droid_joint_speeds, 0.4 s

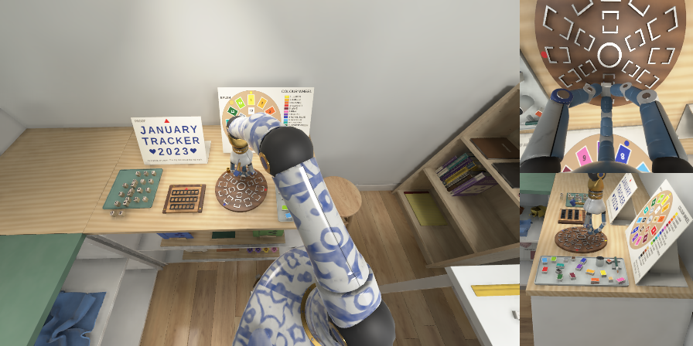R joints -52 51 -4 76 3 54 -28, 421 429 58, -1 -1 -100, 25 97 -1, 13, tips 0 -16 146, 13 8 146, -10 6 145. Torso joints 532. Base. Camera 6 179 745, 52 22 -82, 39 -92 0

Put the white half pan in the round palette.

[0.00, 0.04, 0.00, -0.01, 0.00, -0.03, 0.00, 1.00, 0.000, -0.003, 0.000, 0.006, 0.001, 0.003, -0.009, 0.003, 0.004, 0.000, 0.000, 0.000, 0.000]
